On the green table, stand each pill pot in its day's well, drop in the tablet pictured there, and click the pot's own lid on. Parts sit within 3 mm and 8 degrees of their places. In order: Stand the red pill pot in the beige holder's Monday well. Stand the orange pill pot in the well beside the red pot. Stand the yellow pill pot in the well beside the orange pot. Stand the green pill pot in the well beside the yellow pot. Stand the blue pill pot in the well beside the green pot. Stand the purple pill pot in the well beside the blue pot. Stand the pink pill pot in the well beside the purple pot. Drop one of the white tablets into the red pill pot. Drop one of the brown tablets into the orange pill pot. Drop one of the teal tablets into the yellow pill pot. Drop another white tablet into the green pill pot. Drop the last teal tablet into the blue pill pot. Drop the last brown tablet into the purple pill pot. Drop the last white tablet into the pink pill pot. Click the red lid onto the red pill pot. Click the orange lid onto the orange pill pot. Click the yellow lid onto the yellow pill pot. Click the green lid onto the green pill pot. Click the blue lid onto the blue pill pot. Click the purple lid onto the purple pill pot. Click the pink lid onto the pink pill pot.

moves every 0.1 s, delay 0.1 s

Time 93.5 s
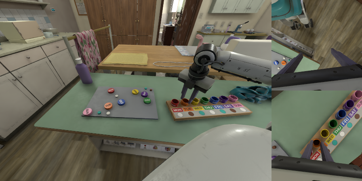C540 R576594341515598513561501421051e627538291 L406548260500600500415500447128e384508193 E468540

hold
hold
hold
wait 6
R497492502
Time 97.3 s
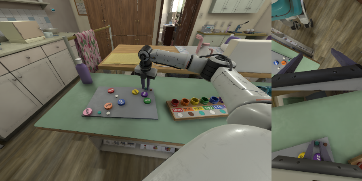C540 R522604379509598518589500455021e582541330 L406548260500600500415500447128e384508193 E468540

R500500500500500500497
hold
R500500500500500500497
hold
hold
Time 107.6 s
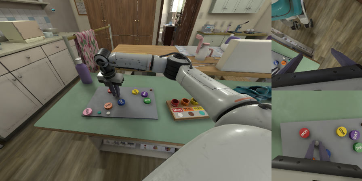C540 R474598359505598519597500475019e545539333 L406548260500600500415500447128e384509193 E468540

R541474495500504500500
R551482494500505500500
R555491493499506499500e548496499
R556497493499508499500e550498495
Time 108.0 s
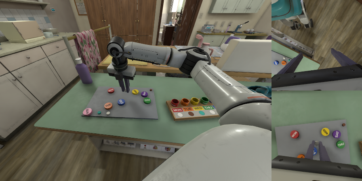C540 R495591356506598520595501468019e565536334 L406549260500600500415500447128e384509193 E468540

R556499493499509499500e551499491
R557501493499509499500
R557500494499509499500
R557500494499510499500
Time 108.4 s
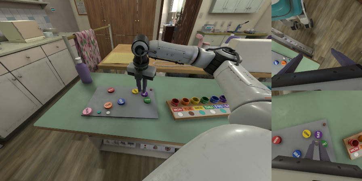C540 R519589354508598518590501456019e587535328 L406547260500600500415500447128e384508194 E468540

R557501493499511499500
R556501493499511500500
R556500493500510500500
R556500494500510499500
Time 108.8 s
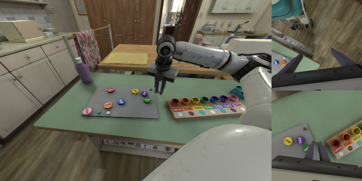C540 R544589351511598517581501442019e607537316 L406548260500600500415500447128e384508193 E468540

R556500494499510499500
R556500494499510499500
R556500493500510499500
R556500493500509499500
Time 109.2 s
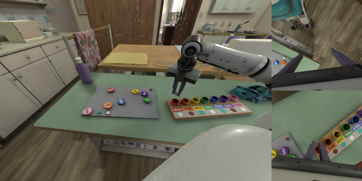C540 R569589348513598514572500430019e623538300 L406548260500600500415500447128e384508194 E468540

R556500494500508500500
R555501494500507500500
R553502494500506499500
R546505495500505499500
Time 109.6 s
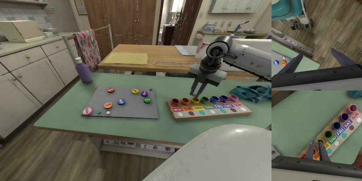C540 R593590345515598513564500423019e632538281 L406548260500600500415500447128e384508194 E468540

R537507496500503500500e507503475 Le499500500
R525508497500502499500
R514508499
R505506499
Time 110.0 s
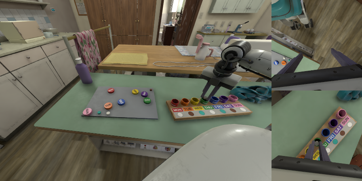C540 R605594344516598512561500421019e634539273 L406548260500600500415500447128e384509194 E468540

R501502500500500500500
hold
hold
R500500500500500500531
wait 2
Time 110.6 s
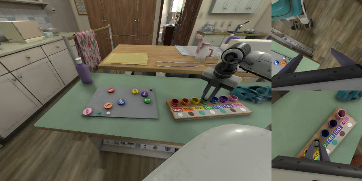C540 R606594344516598512561500421019e634539273 L406548260500600500415500447128e384509194 E468540

hold
hold
hold
hold
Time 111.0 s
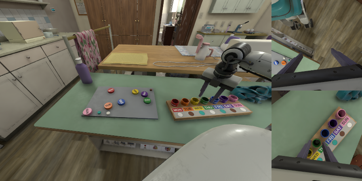C540 R606594344516598512561500421050e634539273 L406548260500600500415500447128e384509194 E468540

hold
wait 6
R499506500
R499512500
R499511500
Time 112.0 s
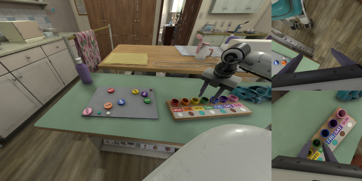C540 R605596344516598512561500421050e634539272 L406548260500600500415500447128e384509194 E468540

R500507500
R500504500
R500501500
hold
